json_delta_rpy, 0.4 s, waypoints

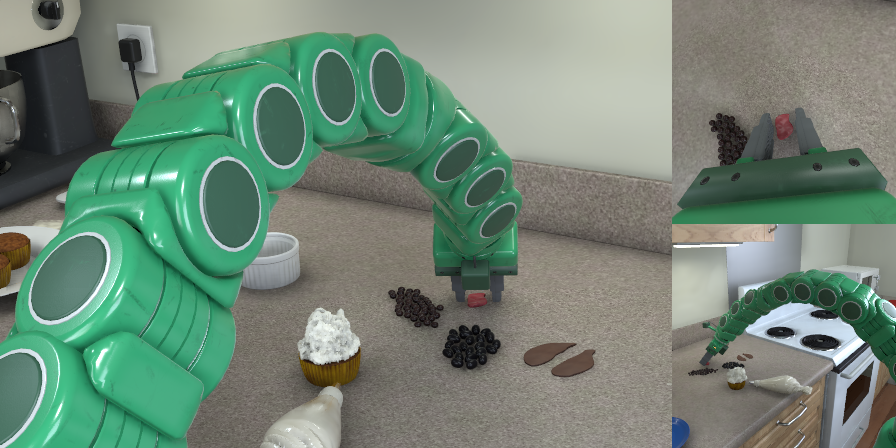R 905 124 932, 52 29 -80, 48 -88 -1, 33. Camera -178 -523 1517, 73 58 -36, 60 -80 -8

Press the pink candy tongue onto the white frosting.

{"arm": {"position": {"x": -0.2, "y": -0.1, "z": -0.3}, "rotation": {"roll": 0.0, "pitch": 0.4, "yaw": 0.0}, "grip": 0.28}}
